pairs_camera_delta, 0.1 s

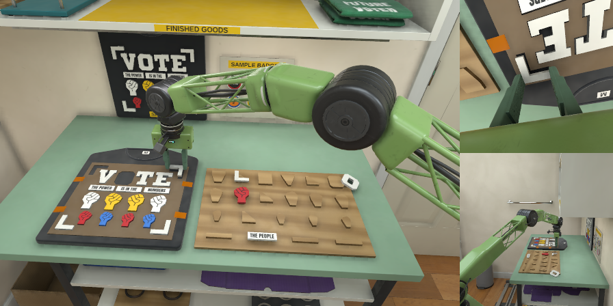R -164 44 954, -2 80 61, -100 -5 3, 43. Base. Camera 648, 2 -80 -61

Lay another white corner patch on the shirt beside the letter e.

position x=+0 y=+2 z=+2 rotation rx=+0.0 ry=+0.0 rz=+0.1 grip=-1 | base forward=+0 left=+0 turn_left=+0.0
